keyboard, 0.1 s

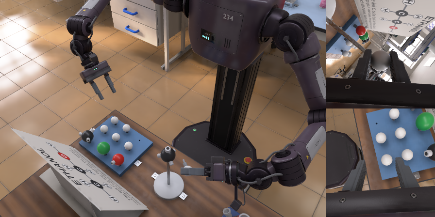R -247 767 827, 42 77 -48, -75 0 -66, 48. L 50 742 447, -93 29 23, -36 -81 -45, 29. Base. Camera 1653, -2 72 69, 100 3 0

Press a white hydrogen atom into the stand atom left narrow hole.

L> x29
